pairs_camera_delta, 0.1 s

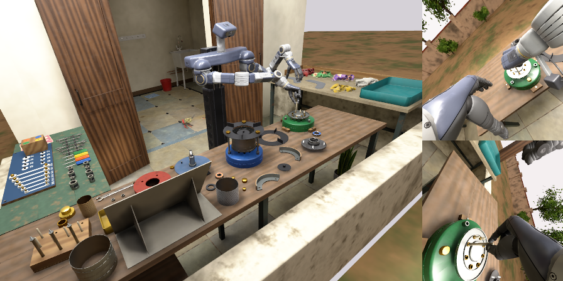R 617 -278 1709, 20 98 -1, 98 -20 1, 0, tips 16 38 125, 16 55 126, 7 44 68, -10 41 61, -22 41 55. L 626 -476 1821, 9 88 47, -49 -37 79, 96, tips 15 12 123, 21 -106 124, 4 -106 125, -13 -107 122, -28 -104 102. Base. Camera 782, -9 -88 -47

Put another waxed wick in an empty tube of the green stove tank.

R: position x=+0 y=+8 z=+4 grip=+1 thumb thumb_x=+1 thumb_y=+7 thumb_z=-2 index index_x=+1 index_y=-7 index_z=-2 middle middle_x=+0 middle_y=+0 middle_z=-1 ring ring_x=+0 ring_y=+0 ring_z=+0 little little_x=+0 little_y=+0 little_z=+0 | L: position x=+0 y=+0 z=+0
